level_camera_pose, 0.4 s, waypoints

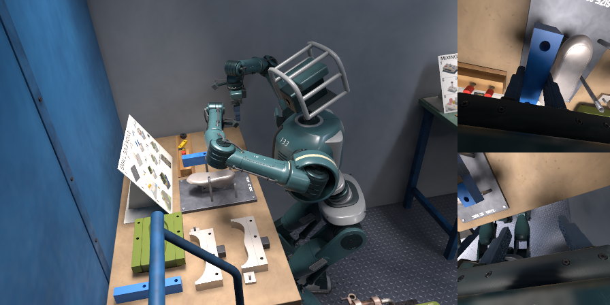R -27 771 1459, 0 100 0, -7 0 100, 78. L -127 877 1308, -10 100 -1, 15 0 -99, 30. Base. Camera 1818, -5 55 83, 100 8 0
R493693615500600500493500600078 L468719577490600499515500401030 B500500500

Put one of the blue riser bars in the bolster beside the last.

L468729577489599499515500401000
